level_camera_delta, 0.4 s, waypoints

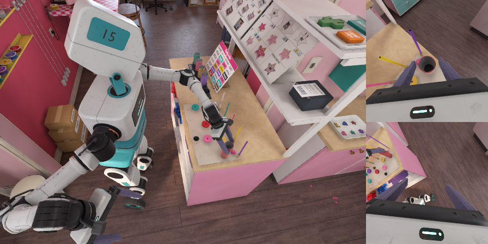R -157 687 121, 44 89 15, -41 34 -85, 128. L 298 894 517, 50 82 -27, -48 0 -88, 76. Base. Camera 1878, 3 80 60, 100 -4 0

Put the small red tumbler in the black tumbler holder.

L500500500500500500437 B500500500
